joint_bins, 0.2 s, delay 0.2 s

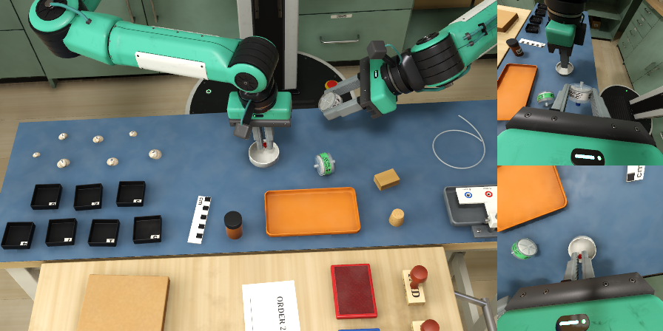R joints 75 22 -83 94 -103 89 -102, 583 -27 44, 1 6 -100, -13 -99 -6, 8. L joints 64 50 -71 105 117 -57 122, 545 102 105, -10 -80 -59, -99 12 0, 41. Torso joints 575. Camera 1280 -29 948, -58 -3 -81, 2 100 -5

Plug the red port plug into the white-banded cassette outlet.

115 140 148 148 133 95 128 1 128 128 128 128 128 128 128 72 128
